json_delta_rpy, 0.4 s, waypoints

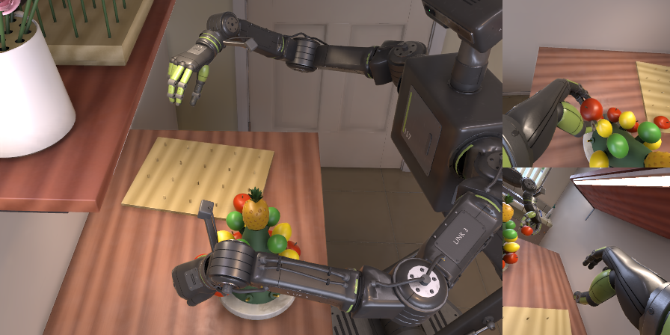R 612 -200 295, 38 43 -82, 53 63 57, 58, tips 15 10 124, 23 83 126, 6 83 126, -10 41 66, -22 39 59. L 618 218 174, -29 -61 -74, -94 2 35, 39, tips 15 -18 124, 24 -74 125, 6 -71 125, -10 -42 56, -22 -42 51. Base. Camera 623 878 1015, -11 -74 -66, -99 17 -2

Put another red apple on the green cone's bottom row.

{"right": {"position": {"x": -0.3, "y": 0.9, "z": 0.6}, "thumb": {"thumb_x": -0.1, "thumb_y": -0.3, "thumb_z": 0.0}, "index": {"index_x": 0.1, "index_y": 0.8, "index_z": 0.0}, "middle": {"middle_x": 0.0, "middle_y": 0.6, "middle_z": -0.1}, "ring": {"ring_x": -0.1, "ring_y": 0.2, "ring_z": -0.9}, "little": {"little_x": 0.4, "little_y": 0.5, "little_z": -0.3}}, "left": {"position": {"x": -45.5, "y": 50.8, "z": -49.8}, "rotation": {"roll": -0.3, "pitch": 0.3, "yaw": 0.2}, "grip": 0.25, "thumb": {"thumb_x": 2.2, "thumb_y": -18.0, "thumb_z": -3.2}, "index": {"index_x": -1.3, "index_y": 10.8, "index_z": -2.0}, "middle": {"middle_x": 0.1, "middle_y": 6.1, "middle_z": -2.0}, "ring": {"ring_x": 0.7, "ring_y": 0.8, "ring_z": 0.9}, "little": {"little_x": 0.4, "little_y": 0.0, "little_z": -0.1}}, "base": {"forward": 0.0, "left": 0.1, "turn_left": 0.0}}
